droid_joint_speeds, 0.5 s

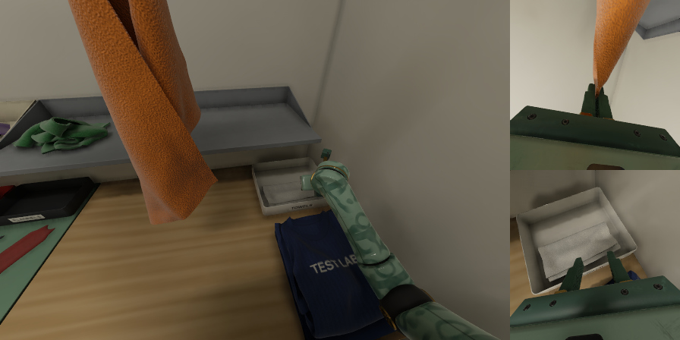R joints 33 13 -22 104 33 -108 -123, 590 -217 166, 66 -14 -73, -6 -99 13, 44. L joints 112 42 -32 104 131 -95 49, 387 127 735, 51 -82 -26, 85 52 0, 3. Torso joints 363. Base. Head 0 40. Camera 143 -2 609, 76 0 -64, 0 -100 0

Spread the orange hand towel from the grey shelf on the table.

[0.00, 0.00, 0.00, 0.00, 0.00, 0.00, 0.00, 0.60, 0.00, -0.09, -0.03, -0.01, -0.09, 0.05, -0.01, 1.00, 0.000, -0.004, 0.023, 0.032, 0.00, 0.00]
